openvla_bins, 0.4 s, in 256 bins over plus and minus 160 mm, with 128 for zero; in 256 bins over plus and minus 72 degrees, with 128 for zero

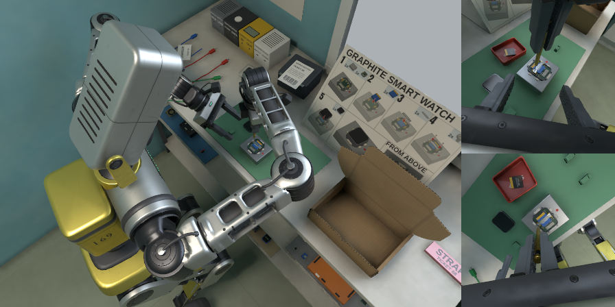R 75 -81 1075, 5 50 87, 21 84 -50, 8. L 9 -84 1106, 76 54 35, -37 81 -45, 70. Base. Camera 1017, -5 -50 -86

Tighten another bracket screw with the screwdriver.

127 130 127 132 168 198 0 128 128 128 128 128 128 163 128 128 128
